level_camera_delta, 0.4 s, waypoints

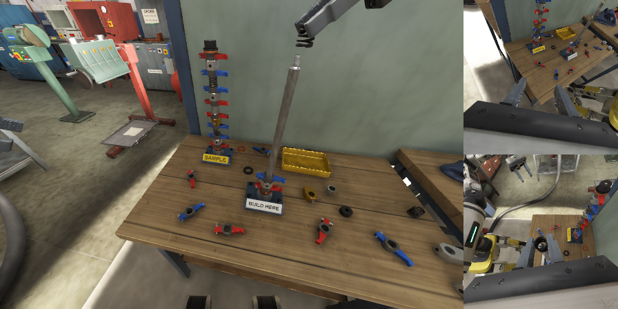R 114 8 296, -76 65 -6, -8 -1 100, 25. L -372 143 213, 63 64 44, 57 0 -82, 56. Base. Head 0 42. Camera 447, 0 66 75, 100 0 0

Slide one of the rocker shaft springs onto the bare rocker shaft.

R492658492500500500475 L500500500 B500500500 E500499
